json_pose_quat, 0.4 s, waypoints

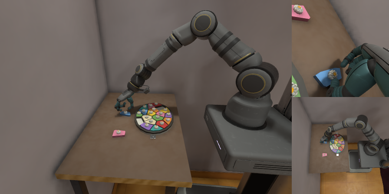R 558 -115 874, 0 0 -100, 91 41 0, 17, tips 14 19 91, 14 60 91, 5 37 62. Base. Camera 383 513 1289, 9 -88 -47, -99 -10 -1
{"arm": {"position": [0.558, -0.115, 0.874], "rotation": [0.001, 0.544, 0.839, 0.000], "gripper": 0.017, "thumb": [0.014, 0.019, 0.091], "index": [0.014, 0.060, 0.091], "middle": [0.005, 0.037, 0.062]}, "base": [0.000, 0.000, 0.000]}

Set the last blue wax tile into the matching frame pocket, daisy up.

{"arm": {"position": [0.557, -0.114, 0.860], "gripper": 0.008, "thumb": [0.015, 0.024, 0.091], "index": [0.014, 0.052, 0.092]}}
